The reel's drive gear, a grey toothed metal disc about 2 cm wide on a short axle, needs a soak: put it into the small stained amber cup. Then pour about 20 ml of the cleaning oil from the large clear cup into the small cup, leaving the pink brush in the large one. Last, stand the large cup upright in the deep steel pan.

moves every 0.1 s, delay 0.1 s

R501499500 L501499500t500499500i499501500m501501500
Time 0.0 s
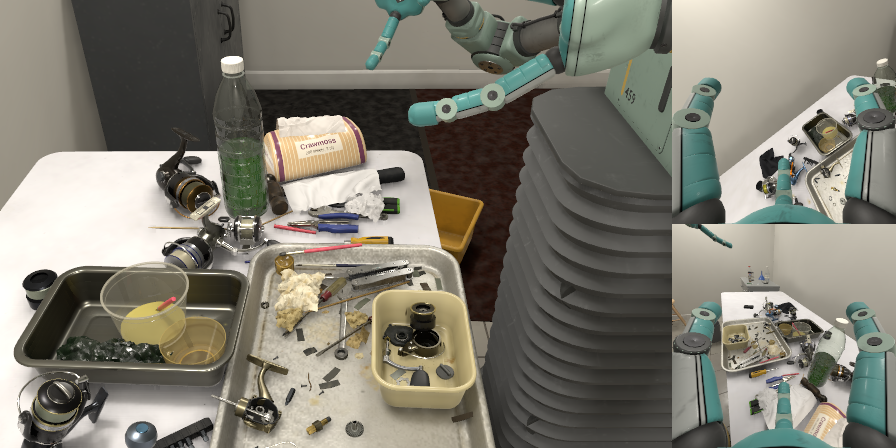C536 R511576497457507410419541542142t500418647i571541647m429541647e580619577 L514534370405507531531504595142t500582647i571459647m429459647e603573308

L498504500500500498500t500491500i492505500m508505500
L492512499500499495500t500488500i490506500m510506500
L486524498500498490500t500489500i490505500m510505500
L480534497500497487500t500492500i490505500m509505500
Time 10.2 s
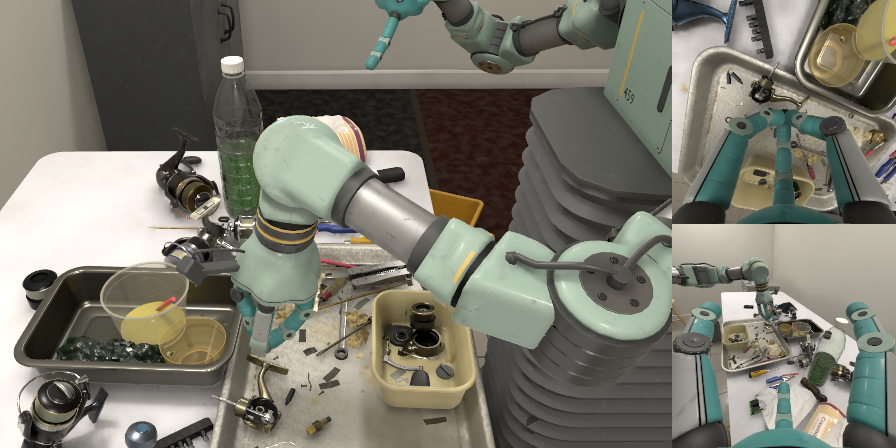C536 R511576497457507410419541542142t500418647i571541647m429541647e581619577 L472628378478598502420481557001t500509646i507497646m493496646e545585343

L474498513506479506500
L474498513506479506500
L474498514507479507500e487502520
L474499513507479507500m510509493e488500519
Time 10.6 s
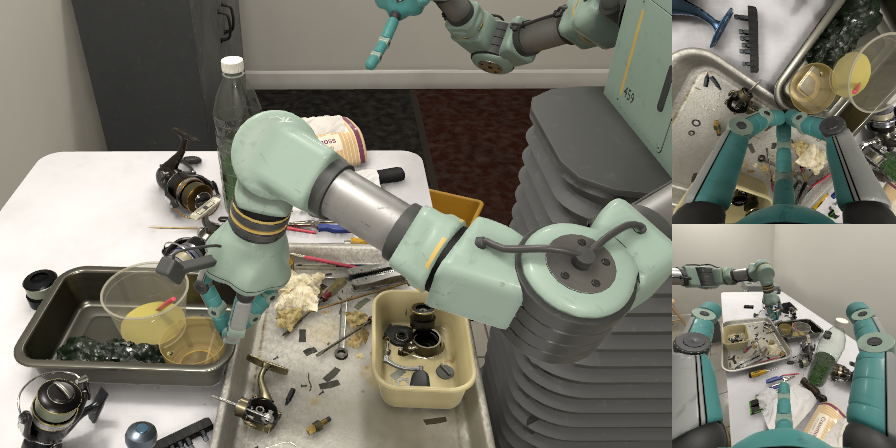C536 R511576497457507410419541542142t500418647i571541647m429541647e581619577 L464628382472596502411473537001t500509646i507497646m493496646e541585348

L474501512507479507500e488498519
L476505512506479506500e488500521
L479508511505480505500e490501520
L483510510504483505500e491503518
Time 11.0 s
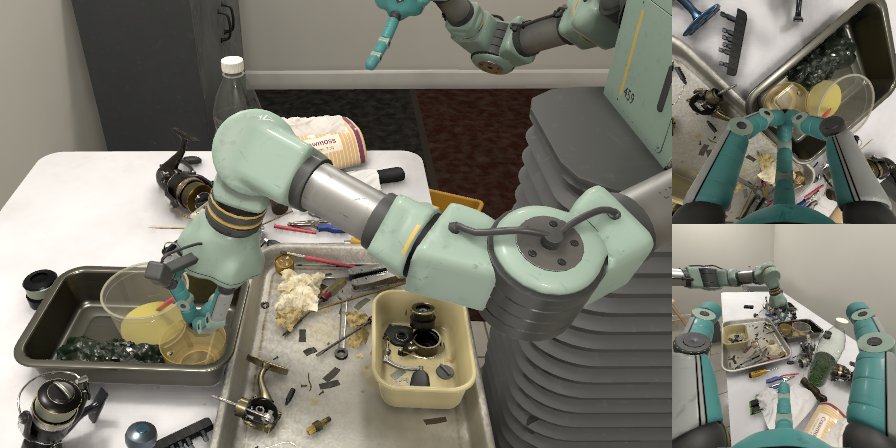C536 R511576497457507410419541542142t500418647i571541647m429541647e581619577 L453629387464593501407464508001t500509646i507497646m493497646e537584356

L487509507503486504500e494505515
L491507504502490504500e494505512
L495503502501494502500i489507493m511507493e496502509
hold
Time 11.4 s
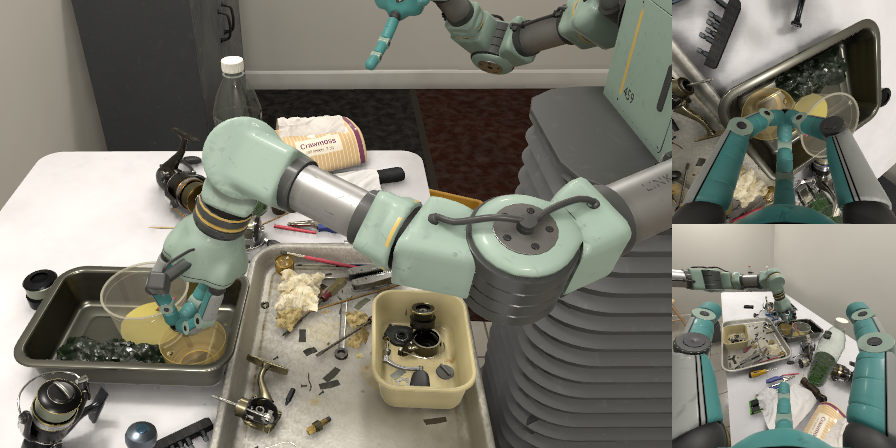C536 R511576497457507410419541542142t500418647i571541647m429541647e581619577 L448632389460591498409460491001t500509646i507497646m493497646e535586359

L501499500
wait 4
L502499499
hold
hold
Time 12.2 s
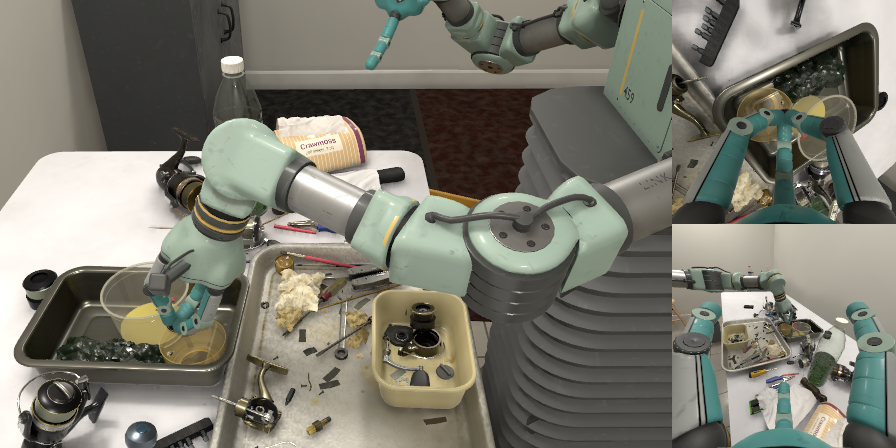C536 R511576497457507410419541542142t500418647i571541647m429541647e581619577 L448633389459591498409459490001t500509646i507497646m493496646e535585359

hold
L501509499
L501518499
L501525499
L500521499500499501500
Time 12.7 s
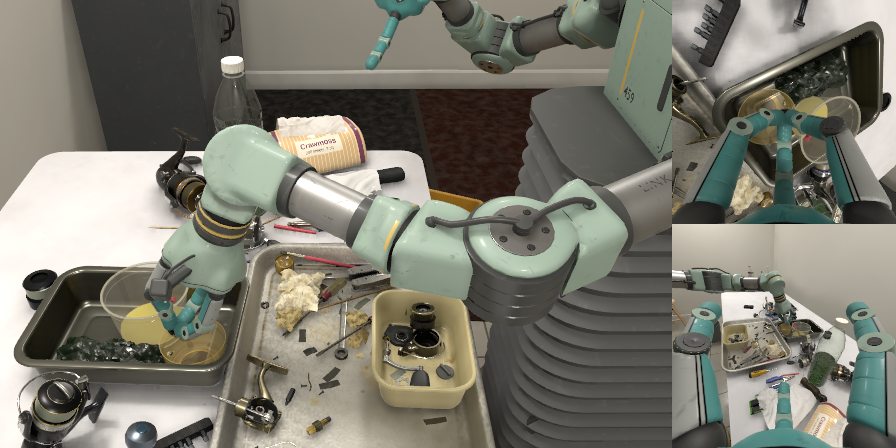C536 R511576497457507410419541542142t500418647i571541647m429541647e581619577 L448636389460591498409460490001t500509646i507497646m493496646e535587359

L501513499
hold
hold
hold
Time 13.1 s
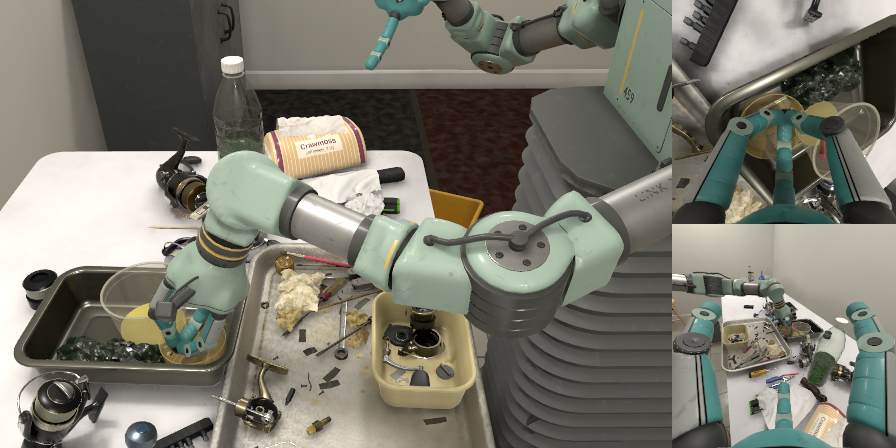C536 R511576497457507410419541542142t500418647i571541647m429541647e581619577 L448642389459591497409459489001t500509646i507497646m493496646e536591360

Lt500494497i494504497m506504497
Lt500499500i499500500m501500500
Lt500502500i501499500m499499500
Lt500503500i502499500m498499500
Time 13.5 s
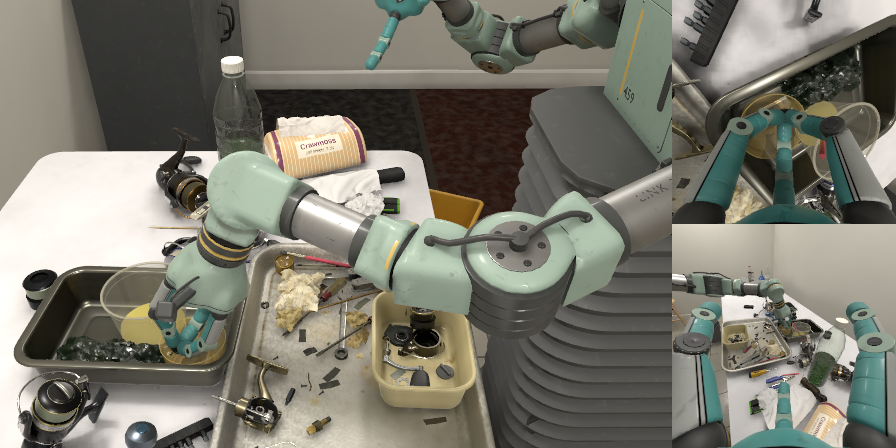C536 R511576497457507410419541542142t500418647i571541647m429541647e581619577 L448642389459591497409459489003t500511647i508496647m492495647e536591360

Li502500499
hold
Lt500499500i502499500m498499500
Lt500500501i502498500
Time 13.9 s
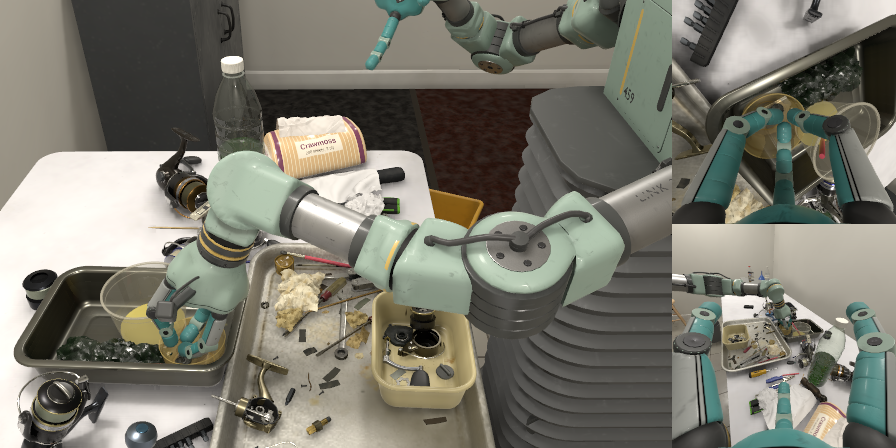C536 R511576497457507410419541542142t500418647i571541647m429541647e581619577 L448642389459591497409459489006t500513646i509496646m491495646e536591360

L501493500t500508500i508494500m492495500
L501482500t500517500i515491500m485491500
L501471500t500524500i521488501m479488501
L501465499t500526500i524486501m476486500
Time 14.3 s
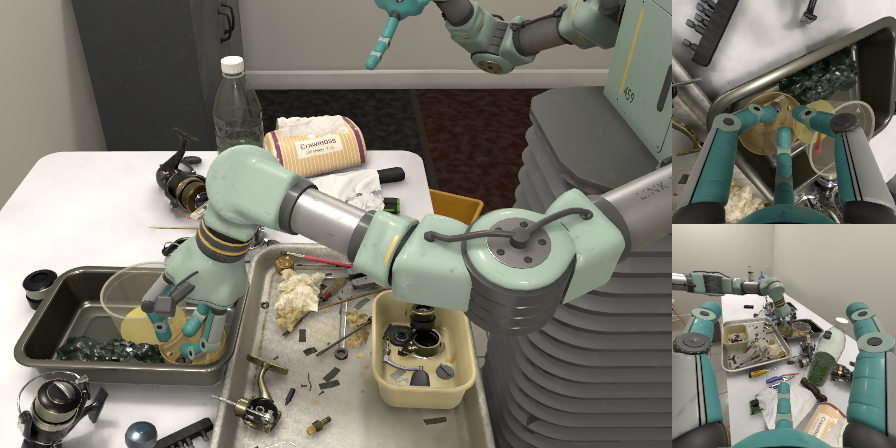C536 R511576497457507410419541542142t500418647i571541647m429541647e581619577 L447639389459591497409459490029t500524647i519489646m481489646e536590360

L501463499t500527500i525485500m475486500
L501463499t500527500i525485500m475486500
L501464500500501500500t500526500i525486500m475486500
L501466501499503500500
